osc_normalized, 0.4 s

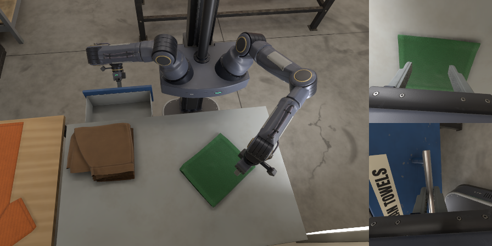R -53 -489 677, 71 0 -70, -70 -1 -71, 12. L 590 88 983, 0 0 -100, 58 -81 0, 71. Base. Camera 856 -237 1998, -44 9 -89, 11 99 4

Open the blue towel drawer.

[-0.043, -0.002, 0.000, 0.000, 0.000, 0.000, 1.00, 0.000, 0.000, 0.000, 0.000, 0.000, 0.000, -0.29, 0.000, 0.000, 0.000]
